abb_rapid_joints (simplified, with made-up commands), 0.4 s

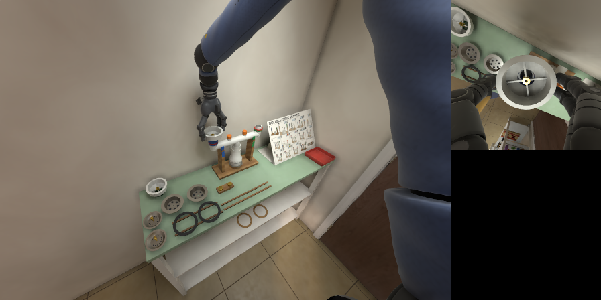R joints 138 5 -147 97 -35 41 -135, 806 -37 316, 0 0 -100, 68 -73 0, 110, tips 0 -67 176, 15 66 178, -15 66 178. Torso joints 730. Base. Head -8 38. Camera 143 -15 719, 78 -10 -62, -13 -99 0
MoveAbsJ [137.9,5.1,-147.0,97.4,-34.8,41.4,-134.9], v10, fine, tool0;
g_MoveTo 110.4;
Set_thumb [0.0,-67.0,176.4];
Set_index [15.2,65.8,177.9];
Set_middle [-15.2,65.8,178.2];
Set_torso [730.5];
Set_base [0.0,0.0,0.0];
Set_head [-7.7,38.0];

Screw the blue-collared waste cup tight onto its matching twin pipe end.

MoveAbsJ [136.9,6.3,-145.0,97.3,-37.7,40.6,-135.9], v20, fine, tool0;
g_MoveTo 102.7;
Set_thumb [0.0,-62.0,176.4];
Set_index [15.2,60.8,177.9];
Set_middle [-15.2,60.8,178.2];
Set_torso [731.9];
Set_base [-0.1,0.0,0.0];
Set_head [-7.5,38.0];
